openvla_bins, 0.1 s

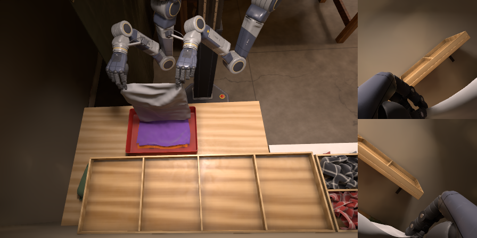R -239 -140 881, 0 84 55, -11 54 -83, 0, tips 14 36 124, 24 47 125, 6 48 126, -10 43 56, -22 41 51. L 9 -153 860, -7 83 56, 23 -53 82, 0, tips 21 -50 121, 25 -59 127, 5 -35 116, -10 -43 56, -22 -42 51. Base. Camera 1134, -6 -41 -91

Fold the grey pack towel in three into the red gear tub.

128 128 128 128 128 128 0 128 128 128 128 128 128 128 128 128 128 128 128 128 128 128 128 128 128 128 128 128 0 128 128 128 128 128 128 128 128 128 128 128 128 128 128 128 128 128 128
